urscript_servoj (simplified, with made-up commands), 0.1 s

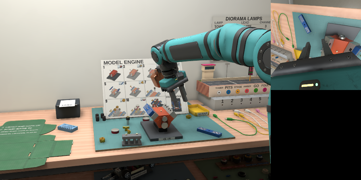R joints -31 5 94 -20 85 -5, 640 264 153, 11 -33 -94, -61 72 -33, 39. Camera -433 289 473, 96 15 -24, 15 -99 -1
servoj([-0.5470, 0.0872, 1.6438, -0.3492, 1.4915, -0.0928])
rq_move(166)

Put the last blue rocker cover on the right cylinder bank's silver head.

servoj([-0.3819, 0.0391, 1.7319, -0.1600, 1.3706, -0.4286])
rq_move(156)
